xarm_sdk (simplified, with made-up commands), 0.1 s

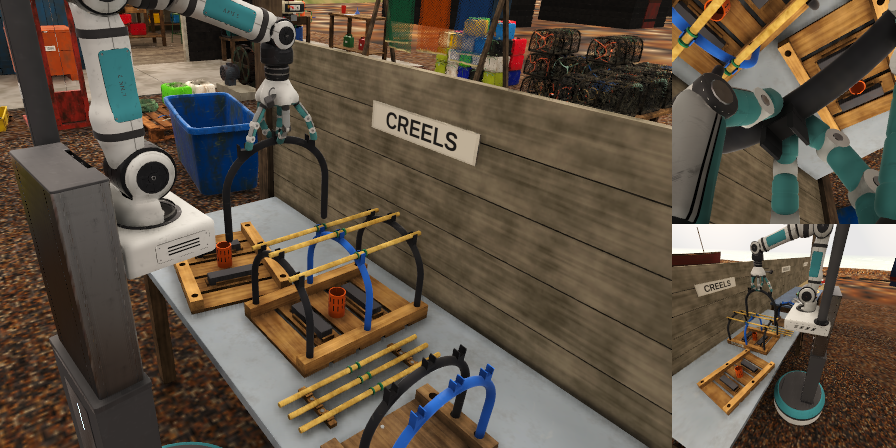R 424 10 577, 1 4 -100, 20 98 4, 14, tips 0 -15 145, 89 -29 145, 8 13 145, -8 13 145, -89 -29 145. Base. Camera -328 -1001 967, 62 64 -45, 73 -68 3
arm.set_servo_cartesian([423.7, 10.4, 576.9, 177.7, 0.4, 168.6])
arm.set_gripper_position(77)
arm.move_thumb(0.0, -15.0, 144.6)
arm.move_index(89.3, -29.1, 145.3)
arm.move_middle(8.1, 12.9, 145.0)
arm.move_ring(-8.0, 12.9, 145.0)
arm.move_little(-88.8, -29.1, 144.6)
base.move(0.0, 0.0, 0.0)

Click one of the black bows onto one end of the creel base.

arm.set_servo_cartesian([435.2, 74.5, 559.4, 177.2, 0.4, 168.1])
arm.set_gripper_position(99)
arm.move_thumb(0.0, 18.2, 117.5)
arm.move_index(89.2, -29.1, 145.4)
arm.move_middle(-5.2, -16.0, 121.0)
arm.move_ring(5.0, -16.1, 120.0)
arm.move_little(-88.8, -29.2, 144.5)
base.move(0.0, 0.1, 0.0)
